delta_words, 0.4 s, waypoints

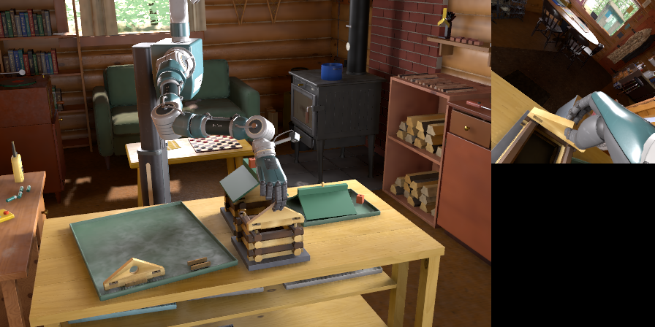R 75 629 1398, -2 100 -1, 30 0 -95, 9, tips 15 34 124, 24 59 125, 6 58 126, -10 42 56, -22 42 51. Base. Camera 810, -1 34 94, 100 2 0

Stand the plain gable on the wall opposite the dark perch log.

R left 1 down 9 near 1 tipleft 1 close 9t501517494i499492497m499491496r499500500l501499501 B500500500
